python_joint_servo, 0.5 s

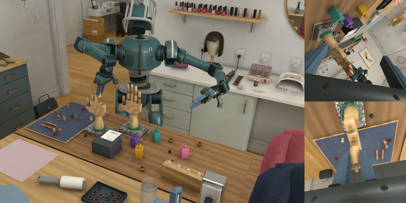R joints 117 24 -116 71 -69 104 -22, 520 -224 267, -17 -30 -94, 87 -49 0, 17. L joints 53 66 -50 80 138 -62 -123, 545 305 212, 37 -85 -38, 72 0 70, 100. Torso joints 438. Base. Camera 2016 -13 960, -89 5 -45, 4 100 3
right.servo_j([2.040, 0.424, -2.026, 1.233, -1.212, 1.818, -0.378])
right.gripper.move(0.017)
left.servo_j([0.932, 1.153, -0.874, 1.394, 2.411, -1.087, -2.142])
left.gripper.move(0.100)
torso.move(0.438)
base.move(0.000, 0.000, 0.000)

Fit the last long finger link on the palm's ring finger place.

right.servo_j([2.012, 0.434, -2.032, 1.260, -1.227, 1.785, -0.358])
right.gripper.move(0.000)
